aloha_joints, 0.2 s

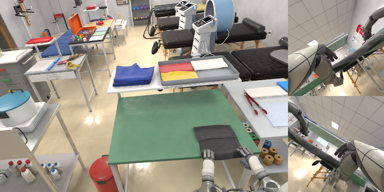R joints 26 35 -81 94 -74 -69 119, 552 -56 -7, 83 15 -53, 52 10 85, 69, tips 12 8 134, 25 93 135, 6 93 135, -12 94 131. L joints 19 46 -70 95 -85 -53 133, 561 134 -7, 81 -25 -53, -51 16 -85, 70, tips 12 -8 134, 25 -94 135, 7 -94 135, -11 -94 131. Torso joints 682. Base. Camera -148 493 1028, 82 0 -57, -7 -99 -10
[0.337, 0.802, -1.222, 1.657, -1.492, -0.925, 2.313, 0.67, 0.012, -0.008, 0.134, 0.025, -0.094, 0.135, 0.007, -0.094, 0.135, -0.011, -0.094, 0.131, 0.447, 0.604, -1.418, 1.639, -1.286, -1.211, 2.076, 0.66, 0.012, 0.008, 0.134, 0.025, 0.093, 0.135, 0.006, 0.093, 0.135, -0.012, 0.094, 0.131, 0.682, 0.000, 0.000, 0.000]

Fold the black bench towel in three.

[0.355, 0.794, -1.216, 1.633, -1.483, -0.909, 2.323, 0.67, 0.012, -0.008, 0.133, 0.025, -0.094, 0.135, 0.007, -0.094, 0.135, -0.011, -0.094, 0.131, 0.462, 0.600, -1.407, 1.617, -1.274, -1.192, 2.088, 0.66, 0.012, 0.009, 0.134, 0.025, 0.093, 0.135, 0.006, 0.094, 0.135, -0.012, 0.094, 0.131, 0.682, 0.000, 0.000, 0.000]
